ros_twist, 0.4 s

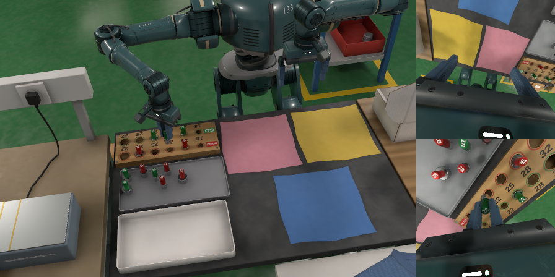R 350 -397 113, 0 0 -100, -63 -77 0, 16. L 416 22 315, 0 0 -100, 0 -100 0, 110. Base. Camera 1358 -334 1097, -70 5 -72, 15 99 -7

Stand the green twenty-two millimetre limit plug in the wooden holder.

right_twist: {linear: {x: -0.170, y: 0.009, z: -0.015}, angular: {x: 0.00, y: 0.00, z: 0.00}}
right_gripper: {position: 0.010}
left_twist: {linear: {x: 0.000, y: 0.000, z: 0.000}, angular: {x: 0.00, y: 0.00, z: 0.00}}
left_gripper: {position: 0.110}
cmd_vel: {linear: {x: 0.000, y: 0.000}, angular: {z: 0.000}}
